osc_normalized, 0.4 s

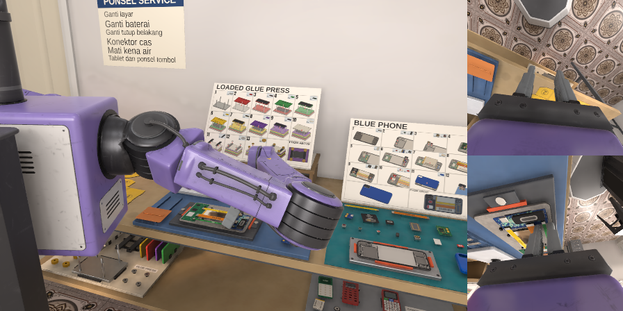R 333 -373 47, 13 40 -91, -95 30 0, 14. L 327 73 141, 0 0 -100, 0 100 0, 40. Camera -515 -399 527, 95 2 -32, 2 -100 1

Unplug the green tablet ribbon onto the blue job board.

[0.004, -0.003, 0.010, 0.003, -0.001, -0.007, 1.00, 0.000, 0.000, 0.000, 0.000, 0.000, 0.000, 0.14]
